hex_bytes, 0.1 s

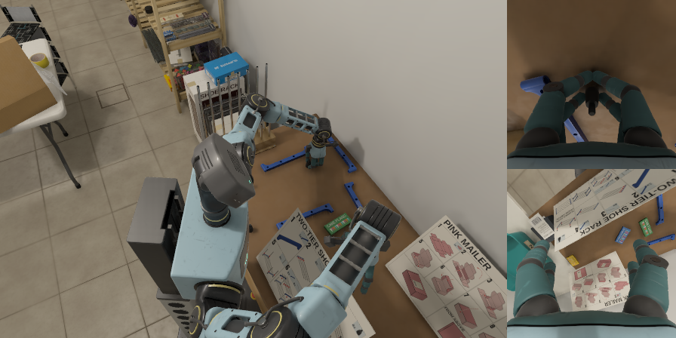R 244 852 334, 0 100 0, 7 0 100, 112, tips 19 -66 131, 19 66 131, -19 66 131, -19 -66 131. L 255 1254 954, -5 100 0, 19 1 -98, 0, tips 19 8 131, 19 -5 131, -19 -16 131, -19 18 131. Base. Camera 1273, -1 81 59, 100 1 0

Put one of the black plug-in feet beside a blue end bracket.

800800800800800800000800800800800800800800800800800800800800800800800800800FFF80083480A8007B680F8007D480F80082C80E800800800
